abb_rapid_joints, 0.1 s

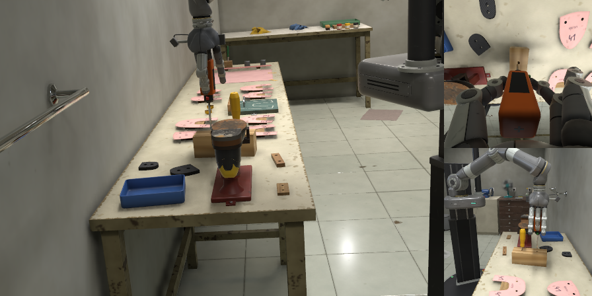R joints -54 57 -41 65 13 82 21, 644 378 223, 0 0 -100, 86 -51 -1, 35, tips 0 -31 175, 30 104 173, 0 28 178, -30 104 172. Torso joints 841. Base. Camera -993 926 518, 91 -32 -28, -35 -93 -8
MoveAbsJ [-53.7,57.3,-40.7,65.4,12.8,82.1,21.1], vmax, fine, tool0;
g_MoveTo 35.1;
Set_thumb [0.0,-30.5,175.1];
Set_index [30.3,103.7,173.0];
Set_middle [0.0,27.9,177.7];
Set_ring [-30.3,104.3,172.2];
Set_torso [840.5];
Set_base [0.0,0.0,0.0];

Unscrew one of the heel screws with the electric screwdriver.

MoveAbsJ [-57.0,52.9,-41.7,69.3,10.8,83.1,21.9], vmax, fine, tool0;
g_MoveTo 20.7;
Set_thumb [0.0,-6.2,166.1];
Set_index [30.3,108.3,169.8];
Set_middle [0.0,-9.2,161.1];
Set_ring [-30.3,102.1,172.8];
